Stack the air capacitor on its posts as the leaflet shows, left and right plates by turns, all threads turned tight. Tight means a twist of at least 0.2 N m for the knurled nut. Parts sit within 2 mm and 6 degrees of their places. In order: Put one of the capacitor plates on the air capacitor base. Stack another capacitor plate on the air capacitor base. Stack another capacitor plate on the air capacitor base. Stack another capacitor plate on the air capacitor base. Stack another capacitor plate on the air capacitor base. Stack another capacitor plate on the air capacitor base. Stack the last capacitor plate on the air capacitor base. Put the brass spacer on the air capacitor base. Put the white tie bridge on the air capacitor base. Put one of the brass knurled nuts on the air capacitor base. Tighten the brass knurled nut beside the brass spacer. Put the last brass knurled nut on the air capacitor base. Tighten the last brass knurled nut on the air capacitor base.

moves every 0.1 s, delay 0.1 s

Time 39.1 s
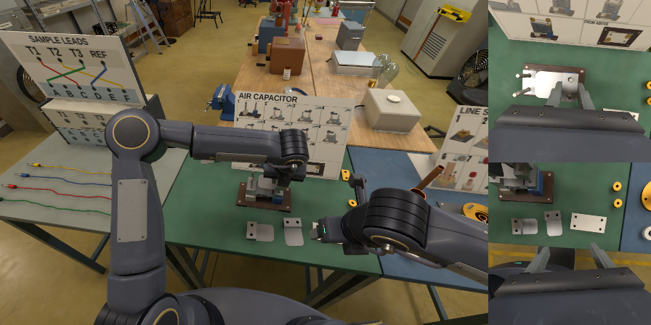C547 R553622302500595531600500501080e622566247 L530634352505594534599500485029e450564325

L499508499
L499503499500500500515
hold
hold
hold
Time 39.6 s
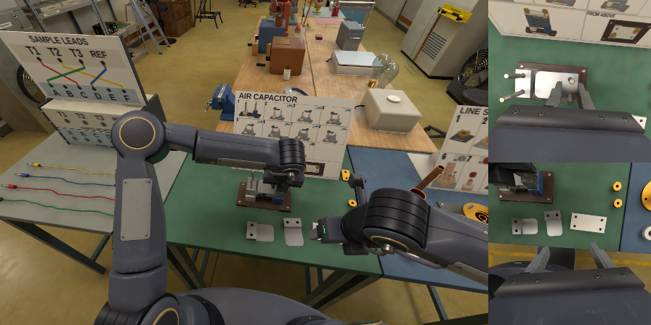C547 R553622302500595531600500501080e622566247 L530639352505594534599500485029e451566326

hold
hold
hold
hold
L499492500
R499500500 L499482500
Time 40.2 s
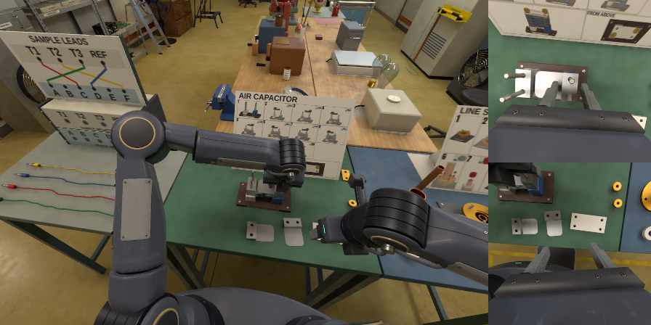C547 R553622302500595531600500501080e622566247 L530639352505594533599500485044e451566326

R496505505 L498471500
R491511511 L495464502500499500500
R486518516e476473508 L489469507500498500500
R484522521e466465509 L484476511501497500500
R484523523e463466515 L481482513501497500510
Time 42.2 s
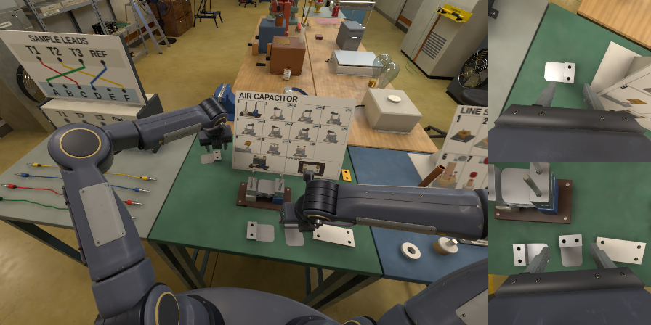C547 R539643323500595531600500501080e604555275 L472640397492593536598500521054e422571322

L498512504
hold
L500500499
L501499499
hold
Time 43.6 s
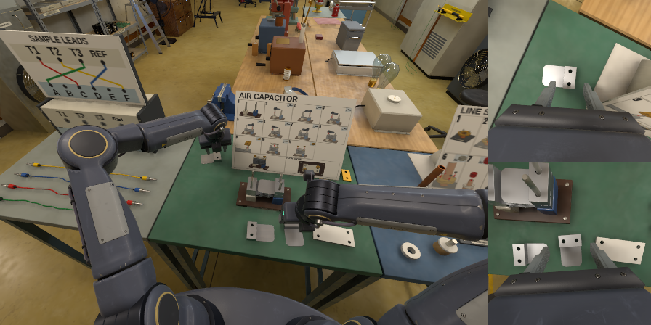C547 R539643323500595531600500501080e604555275 L472643399492593537598500521054e422573323

R500505500
R500511502
R500517504500501500500
R501520505
R500519505
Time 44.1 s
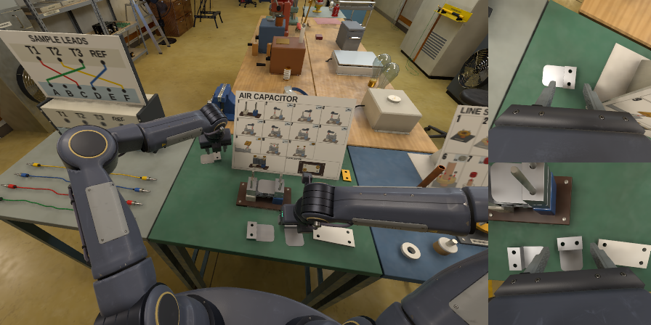C547 R540650325500595531600500500080e604558281 L472643399492593537598500521054e422573323

R500515504
R500511503
R500507501501500500464
R500503500
R500500499500500500500
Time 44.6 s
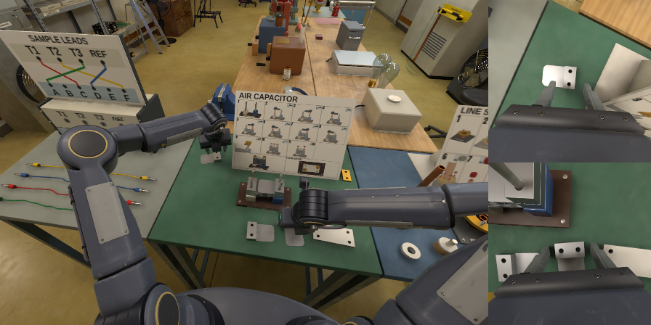C547 R540655327500595531600500500080e604561285 L472643399492593537598500521054e422573323

hold
hold
hold
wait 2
R498490500500497500500
R494478500500493500500e502495490
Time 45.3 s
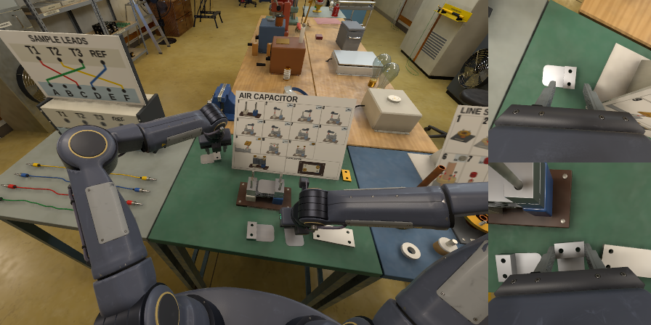C547 R540655327500595531600500500056e604561285 L472643399492593537598500521054e422573323

R485463502500483500500e504493486
R476453504500473500500e505497489
R469449508500464500500e505505501
R465450513500458500500e504515517
R464459520500456500500e498524533
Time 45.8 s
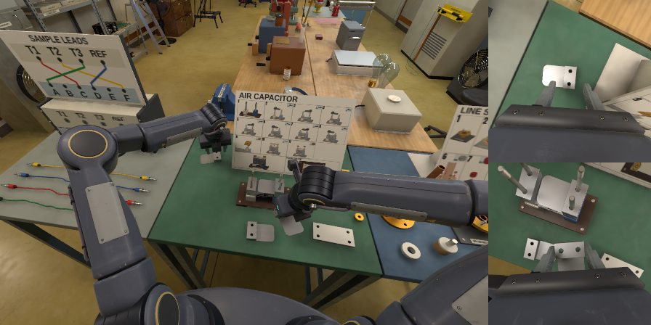C547 R530636329489595529593500536056e605560281 L472643399492593537598500521054e422573323

R464466528500455500500e490530545
R466477537500456500500
R467483543500457500500
R473494539500464500500
R480500531501473500500
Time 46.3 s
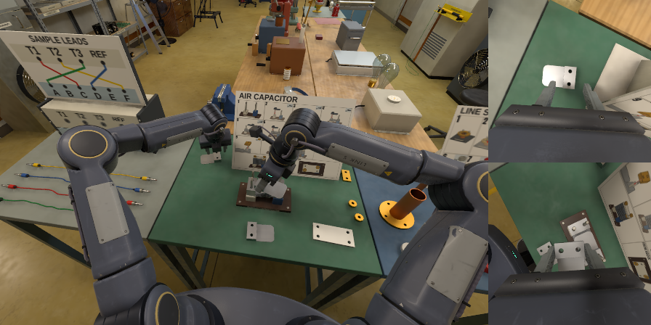C547 R513621345472595511540501591056e598574303 L472643399492593537598500521054e422573323

R489504519501484500500 L500499498
R496505507501493500500
R500504501
hold
hold
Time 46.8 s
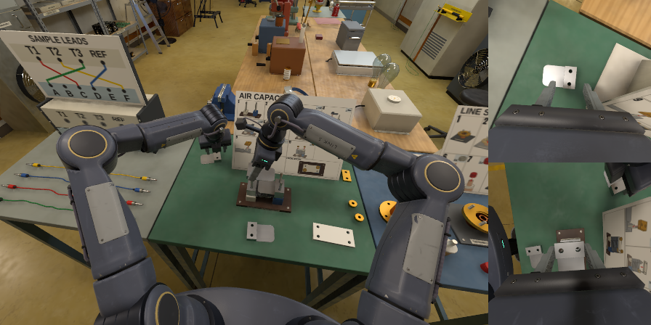C547 R507623354470595504514500599056e590581312 L472643398492593537598500521054e422573323

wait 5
R500500499
R501503499
R501505499
R501505499
R500504499
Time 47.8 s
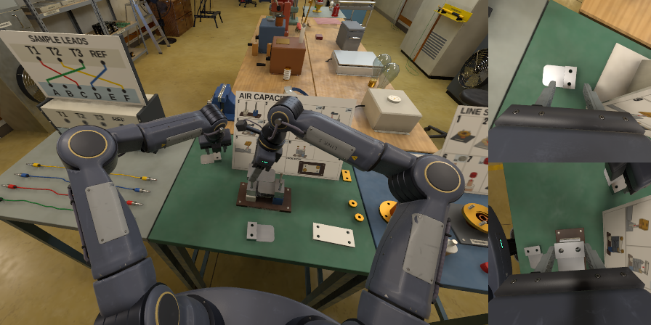C547 R507624354470595504514500599056e591582312 L472643398492593537598500521054e422573323

R500502499
hold
hold
R500505498 L500504501
R500511498 L499510504500501500500
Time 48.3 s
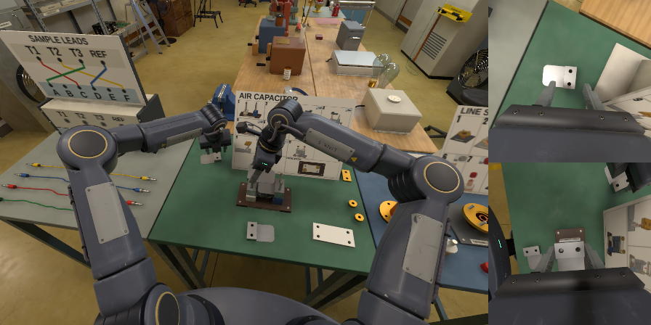C547 R507626354470595504514500599056e591582312 L472644399492593537598500521054e422573323

R500520499 L499516506
R500524499 L498520508500501500500
R500521499e503514504 L499519507
R500513499 L499515505
R500507499 L499510504
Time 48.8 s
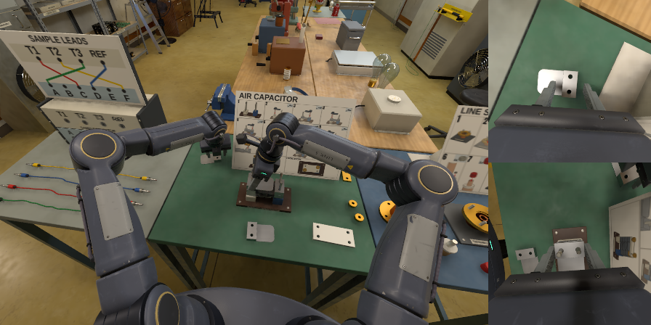C547 R507636354470595504514500599056e592586313 L472652402492593537598500520054e423578326

R500503499500500500514 L499507502500501500464
hold
hold
hold
hold
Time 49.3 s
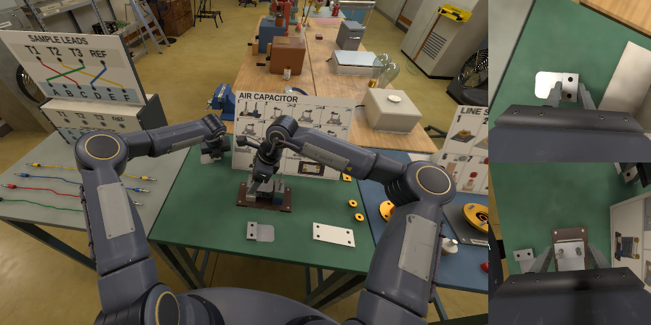C547 R507637354470595504514500599070e593588313 L471655403493593537598500519030e423580327

hold
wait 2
R501491499
R501481499 L501497499
R503470499 L502489497
R509466499 L504479493501501500500
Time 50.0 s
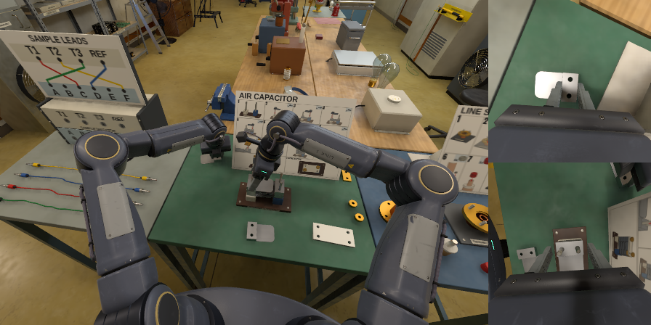C547 R507632354470595504514500599070e592586313 L471654403493593537598500519029e423580327

R524470499 L510467482501503500500
R541479500500501499510 L517457471500504500500
R555489501500501498500 L523451463499506500500
R563494502500501497500e532502476 L526451459499507500500e500474481
R566496502499501497500 L529456457500507500500
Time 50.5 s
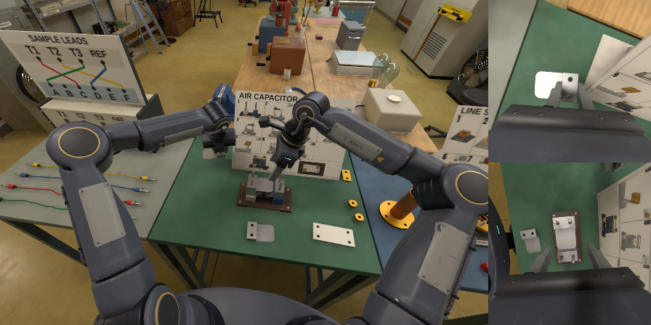C547 R525621355472596504515500599070e600580305 L479635391495593538599500512029e422569320

R566496501499501497500 L533463458500507500500
R565496501 L539471459499507500500
R566496502500501497500 L545479460499507500500
R564497503e518504480 L550488463500507501500
R564498504499501497500e515505483 L555494463500508500500
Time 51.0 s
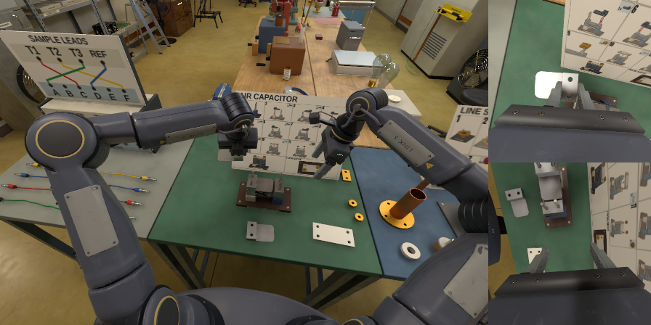C547 R563619357476597504517500599080e616582289 L501619369500593538600500498029e430558315

R562503508499501497500e510506490 L558497463499508500500
R556507513e505507498 L555499465499507500500
R551514520500500497500e501512507 L548502470500506500500
R547520526500501497500 L537504476500504499500
R540526532500501497500 L521506486500503499500
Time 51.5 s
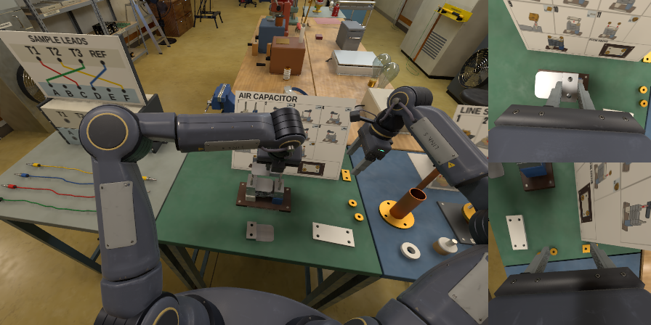C547 R589623364479598503518500598080e619585287 L526620354504593537599501487029e445558319

R534530534500501497500 L508506493
R521532527500500497500 L500504498
R511532518 L499501499
R503527509
R498521504501501499500
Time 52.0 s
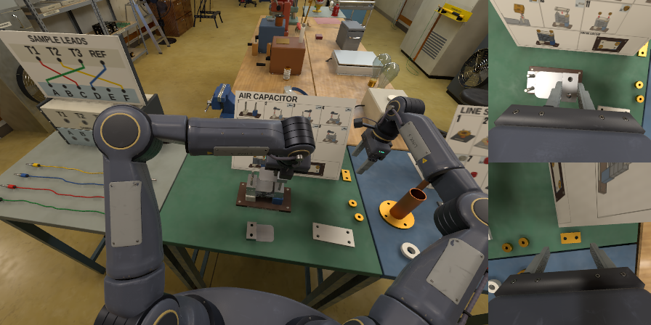C547 R603640377482598503518501598080e615595298 L530622351505593537599500485029e449559320

R496512500
R497503499
hold
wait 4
R498499499 L498499499
hold
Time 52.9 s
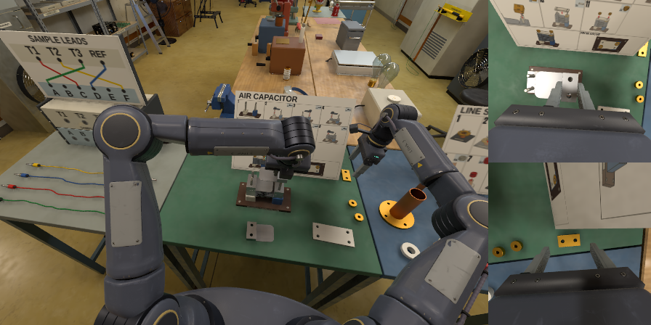C547 R602644378483598503519500598080e615597298 L530622351505593537599500485029e449559320

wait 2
L499500499
L498501499
L498503499
L498504500
L499505500
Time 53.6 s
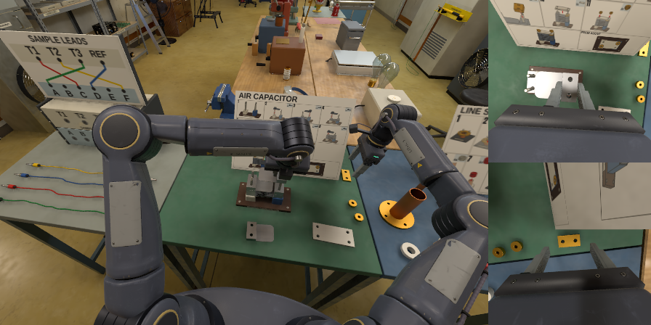C547 R602644378483598503519500598080e615597298 L529623351505593537599500485029e449559320

L499504499
L499502499
R499498499
hold
hold
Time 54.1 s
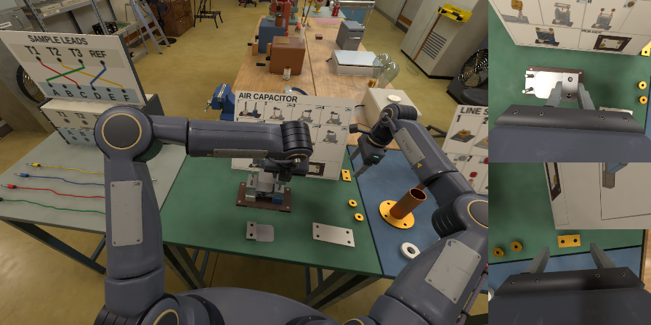C547 R602644378483598503519500598080e615597298 L529625351505593537599500485029e449559321

L499504499
L499509499e501506506
L499516499e502509508
L499520499
L499517499
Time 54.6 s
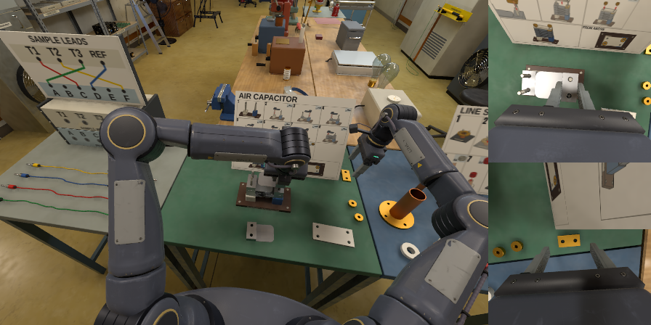C547 R602644378483598503519500598080e615597298 L530630351505593537599500485029e449561323

L499511499
L499505499
L499502499500500500515
hold
hold
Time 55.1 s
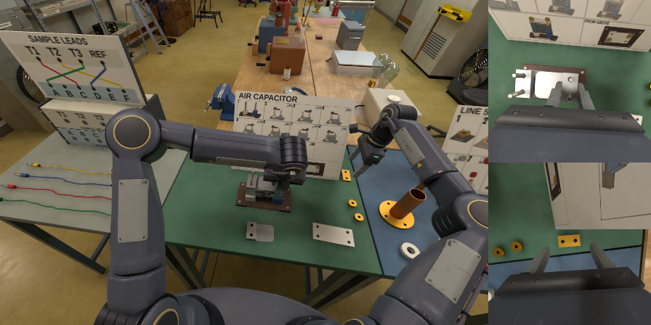C547 R602644378483598503519500598080e615597298 L530635351505593537599500485029e450563324

hold
hold
hold
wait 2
L498493498
L496486495
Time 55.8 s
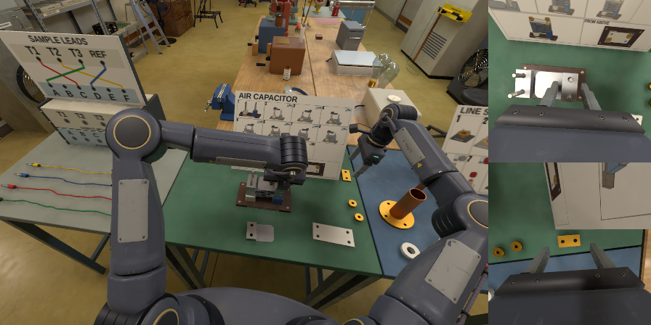C547 R602644378483598503519500598080e615597298 L529634351505593537599500485044e450563324

L490483486500499500500
L483486476499498500500
L475496464498498500500
L469508456497497500510e477488485
L467517453497497500500e479491486
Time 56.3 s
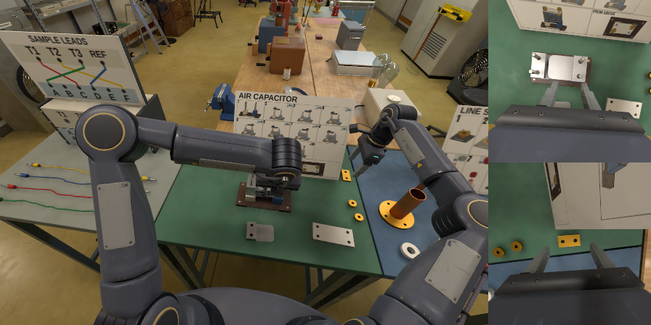C547 R602644378483598503519500598080e615597298 L522629340504593535599500488044e444557318

L468522454497497501500
L471525457497497501500
L475524464497497500500
L482519474
L489511484
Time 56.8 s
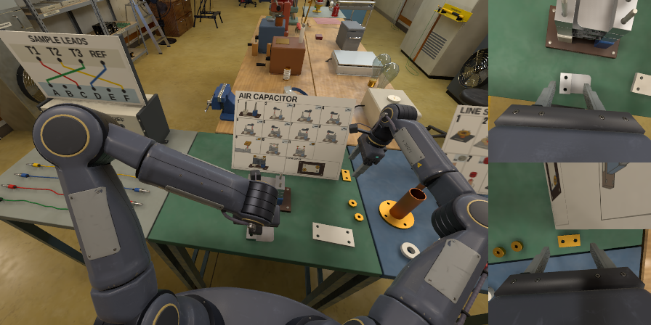C547 R602644378483598503519500598080e615597298 L507641319502595531600500493054e436552311

L495505492
hold
hold
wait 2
L499505501
L499510503e503509511
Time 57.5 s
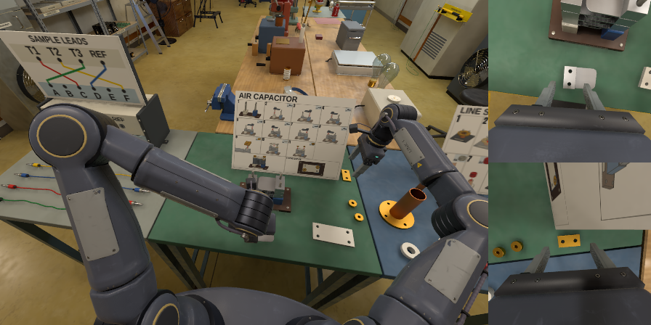C547 R602644378483598503519500598080e615597298 L506643316502595531600500493054e436552311

L500517505e506512515
L500521507
L500520506500500500500
R499499499 L500516504
L500511503
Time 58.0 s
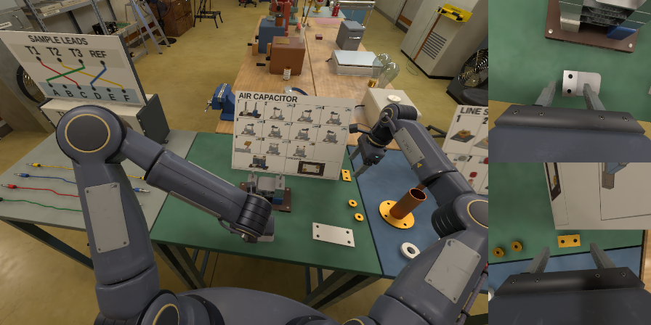C547 R602644378483598503519500598080e615597298 L506652319502595531600500493054e439557317

L499507502500500500464
hold
L499501499
hold
hold
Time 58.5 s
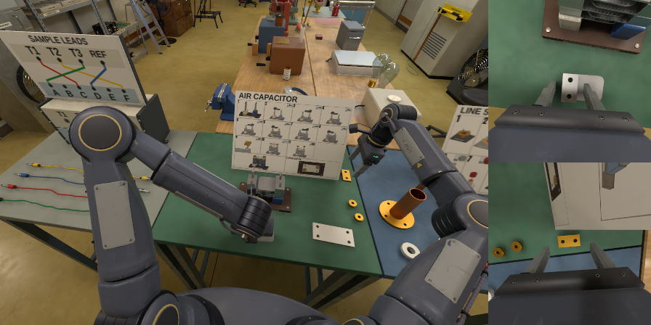C547 R602644378483598503519500598080e615597298 L506655320502595531600500493054e440559319

hold
hold
hold
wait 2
L499488501
L499476505
